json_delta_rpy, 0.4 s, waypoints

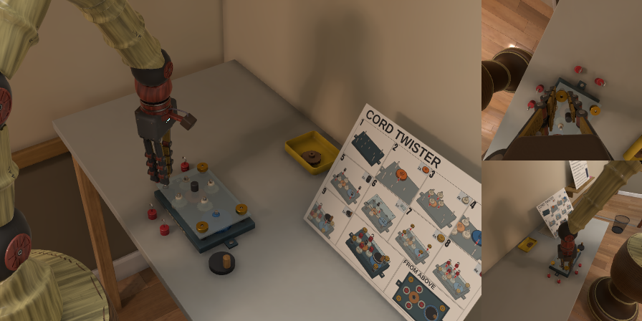R 435 314 89, 0 1 -100, 82 57 1, 24. Base. Camera 42 -740 1034, 38 67 -64, 87 -50 -1

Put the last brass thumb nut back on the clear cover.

{"arm": {"position": {"x": 0.4, "y": 0.2, "z": -1.8}, "rotation": {"roll": 0.0, "pitch": 0.0, "yaw": -0.1}, "grip": 0.00}, "base": {"forward": 0.1, "left": 0.1, "turn_left": 0.0}}
